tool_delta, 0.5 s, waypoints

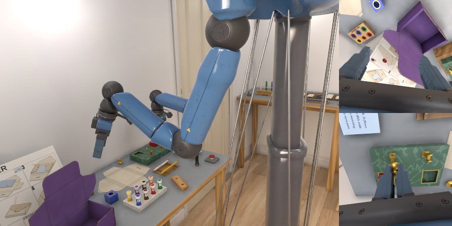R -96 572 1439, 0 100 -1, -50 -1 -87, 11. L -288 408 929, -34 94 -3, 9 0 -100, 94. Base. Camera 697, -2 30 95, 100 7 0

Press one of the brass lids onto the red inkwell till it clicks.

R432461526501499515489 L500500499 B500500500
